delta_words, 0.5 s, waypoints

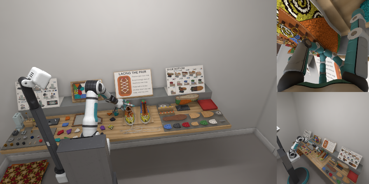R -187 1083 1475, 52 75 42, -10 -44 89, 3, tips 0 -9 132, 102 -33 138, 6 7 133, -6 8 133, -102 -33 139. Base. Camera 1203, -3 53 85, 100 5 0

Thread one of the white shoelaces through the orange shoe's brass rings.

R left 20 up 10 close 3t500503498i491502505m496497496r503496496l501500501 B500500500
